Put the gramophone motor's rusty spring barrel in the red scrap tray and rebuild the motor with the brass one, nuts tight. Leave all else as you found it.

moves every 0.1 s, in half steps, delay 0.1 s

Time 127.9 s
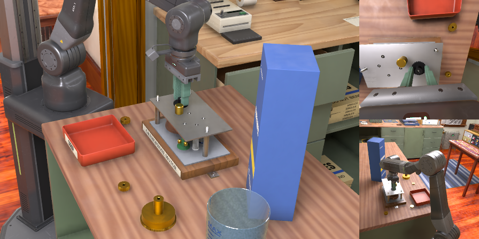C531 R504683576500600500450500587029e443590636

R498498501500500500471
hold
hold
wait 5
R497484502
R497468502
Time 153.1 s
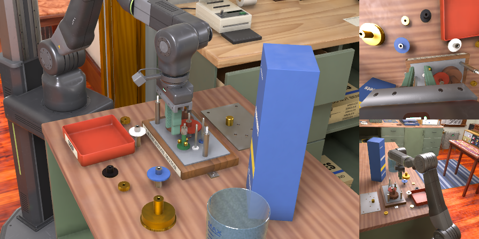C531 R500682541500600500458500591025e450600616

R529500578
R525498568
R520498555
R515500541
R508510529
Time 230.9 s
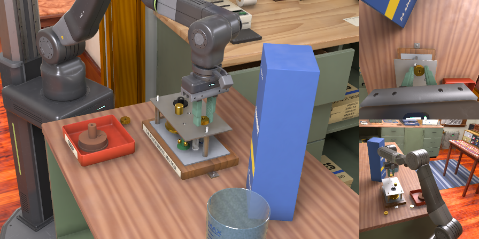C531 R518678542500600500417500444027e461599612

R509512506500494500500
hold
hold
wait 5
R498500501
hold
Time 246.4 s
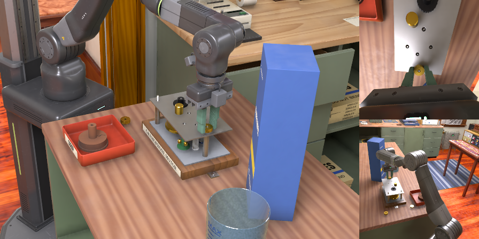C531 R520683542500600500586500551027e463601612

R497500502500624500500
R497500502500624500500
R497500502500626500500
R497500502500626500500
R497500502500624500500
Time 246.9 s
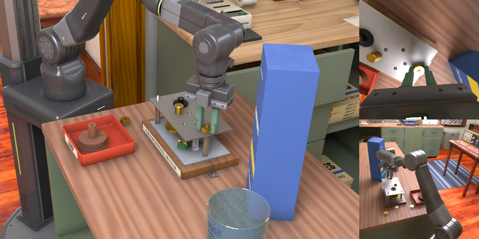C531 R520683542500600500583500445027e464601612

R497500502500624500500
R497500502500624500500
R497500502500620500510
R497500502500600500500
R497500502500570500500
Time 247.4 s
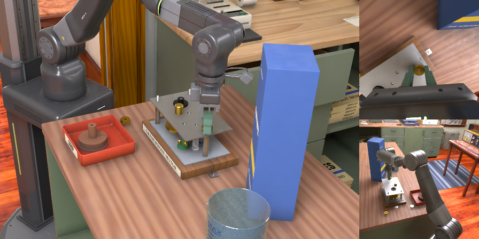C531 R520683542500600500488500401027e463601612

R497500502500516500500
R497500502500464500500
R498498501500420500500
R498498501500392500500
R498498501500380500500
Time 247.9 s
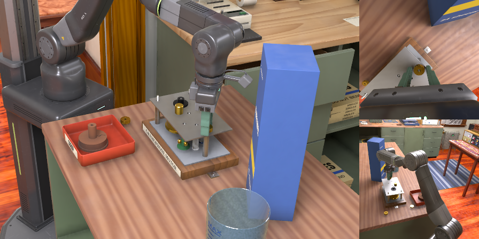C531 R520684542500600500489500401037e463601612

R498498501500378500500
R500498503500378500500
R500498503500378500500
R498498501500378500500
R498498501500376500500
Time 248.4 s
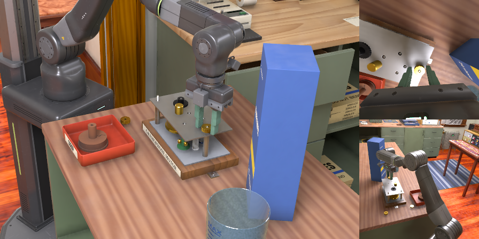C531 R520684542500600500584500446037e463601612

R498498501500376500500
R498498501500378500500
R498498501500378500500
R498500501500378500500
R500500503500378500500
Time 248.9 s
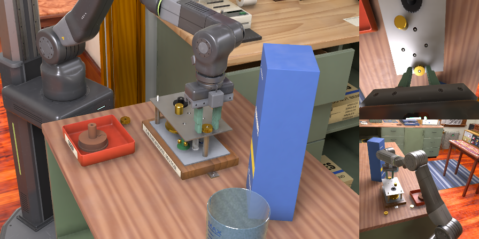C531 R520683542500600500585500553037e463601612

R500498503500378500500
R498498501500378500500
R498498501500378500500
R497498502500378500500
R498498501500378500500
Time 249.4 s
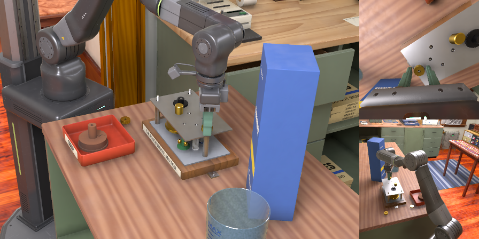C531 R520684542500600500489500599037e463601612

R498498501500378500500
R498500501500378500500
R500498503500378500500
R500498503499382498463
R498498501499402498500
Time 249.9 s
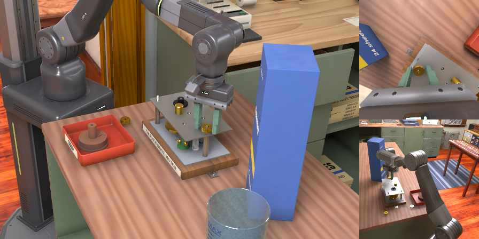C531 R520684542500600500406500533037e464601612

R497498502500428500500
R497498502500462500500
hold
R497498502500498500500
hold
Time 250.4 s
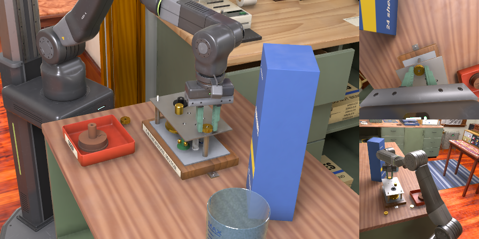C531 R520684542500600500402500479027e463601612

hold
hold
R497498502500526500500
R497498502500556500500
R497498502500586500500
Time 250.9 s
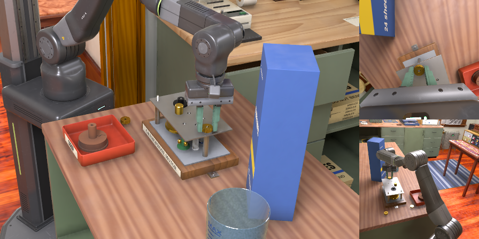C531 R520684542500600500400500491027e463601612

R497498502500610500500
R497498502500622500500
R497498502500624500500
R497498502500624500500
R497498502500626500500
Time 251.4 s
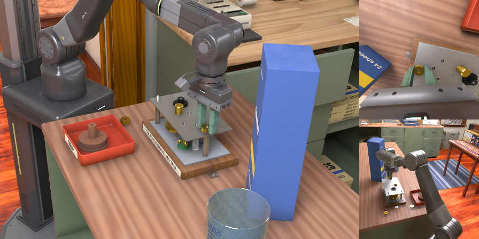C531 R520684542500600500439501579027e463601612

R497498502502626499500
R497498502502624499500
R497498502502624499500
R497498502502624499500
R497498502502626499500
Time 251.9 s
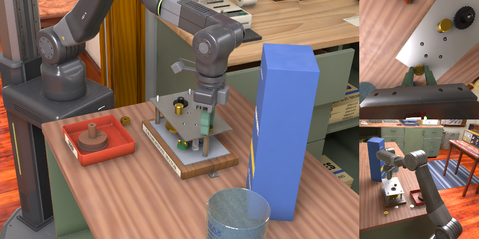C531 R520684542500600499545501589027e463601612

R497500502502626499500
R497500502502624499500
R497500502502624499500
R497500502500626500500
R497500502499626498500
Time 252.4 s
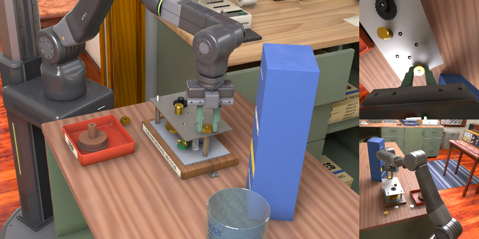C531 R520684542500600500600500498027e464601612

R497500502499624498500
R497500502499624498500
R497500502499624498500
R497500502499626498500
R497500502500626500500
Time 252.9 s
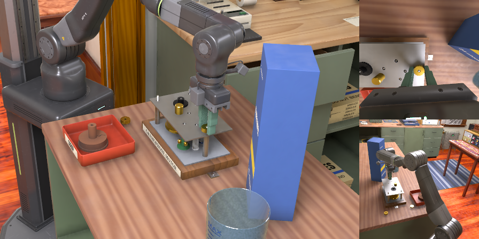C531 R520684542500600500542500409027e464601612

R497500502500620500510
R497500502500600500500
R497500502500570500500
R497500502500516500500
R497500502500464500500
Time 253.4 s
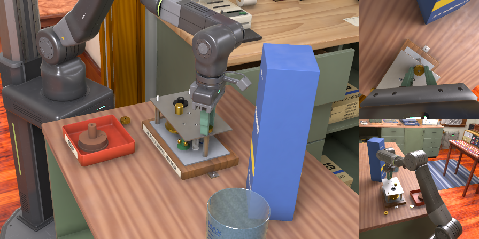C531 R520684542500600500461500408037e463601612

R498498501500420500500
R498498501499394498500
R498498501499382498500
R498498501500378500500
R500498503500376500500
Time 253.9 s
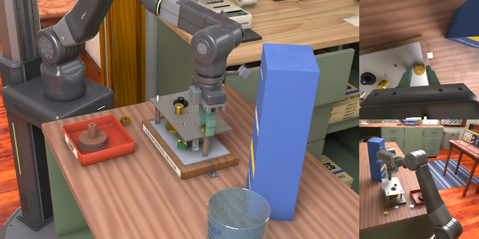C531 R520684542500600500552500415037e463601612

R500498503500378500500
R498498501500378500500
R498498501500378500500
R498500501500378500500
R498498501499378498500
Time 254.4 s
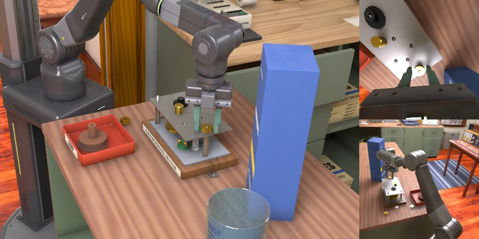C531 R520684542500600500600500499037e464601612

R498498501499378498500
R498498501500378500500
R500498503500378500500
R500498503500378500500
R497498502500378500500
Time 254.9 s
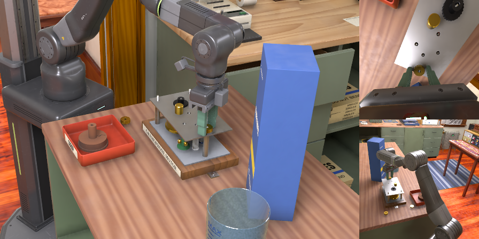C531 R520684542500600500544499590037e463601612

R498498501498376501500
R498500501499376498500
R500500503500378500500
R498498501500378500500
R498498501500378500500
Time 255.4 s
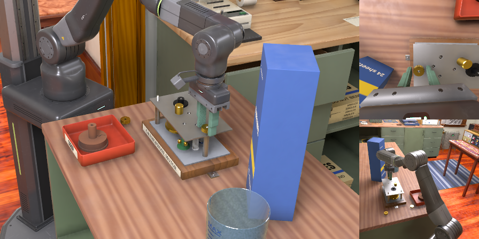C531 R520684542500600500438500578037e463601612

R498498501499378498500
R498498501499382498463
R498498501500402500500
R498498501500430500500
R500498503500462500500
